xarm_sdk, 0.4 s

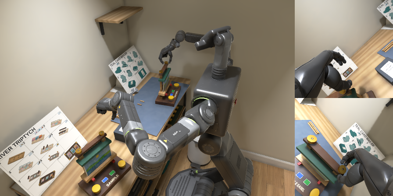R 447 -447 1118, 0 0 -100, 94 35 0, 34, tips 14 22 124, 24 71 125, 7 71 126, -10 41 65, -22 39 59. L 456 285 1177, 26 -5 -96, -94 20 -26, 55, tips 15 -12 124, 24 -82 125, 7 -82 125, -10 -40 66, -22 -39 60. Base. Camera -129 891 1860, 40 -70 -59, -89 -45 -7
right.set_servo_cartesian([446.9, -446.6, 1118.0, -179.9, 0.0, 110.5])
right.set_gripper_position(299)
right.move_thumb(14.5, 22.2, 124.4)
right.move_index(23.8, 70.7, 125.2)
right.move_middle(6.6, 71.2, 125.6)
right.move_ring(-9.9, 40.5, 65.4)
right.move_little(-21.6, 39.3, 59.1)
left.set_servo_cartesian([456.5, 284.7, 1176.6, -164.7, 0.2, -101.8])
left.set_gripper_position(486)
left.move_thumb(15.0, -12.0, 124.3)
left.move_index(23.5, -81.7, 125.2)
left.move_middle(6.8, -82.1, 124.8)
left.move_ring(-10.1, -40.0, 66.1)
left.move_little(-21.7, -38.9, 59.6)
base.move(0.0, 0.0, 0.0)

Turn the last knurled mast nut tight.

right.set_servo_cartesian([447.3, -446.0, 1118.6, -179.8, -0.2, 159.0])
right.move_thumb(14.6, 22.0, 124.4)
right.move_index(23.7, 70.8, 125.2)
right.move_middle(6.6, 71.0, 125.5)
right.move_ring(-9.9, 40.7, 65.7)
right.move_little(-21.4, 39.3, 59.3)
left.set_servo_cartesian([456.4, 284.8, 1176.5, -164.7, 0.1, -101.8])
left.set_gripper_position(489)
left.move_thumb(14.8, -12.2, 124.3)
left.move_index(23.5, -81.9, 125.2)
left.move_middle(6.7, -82.8, 124.8)
left.move_ring(-10.1, -40.1, 66.1)
left.move_little(-21.4, -38.9, 59.7)
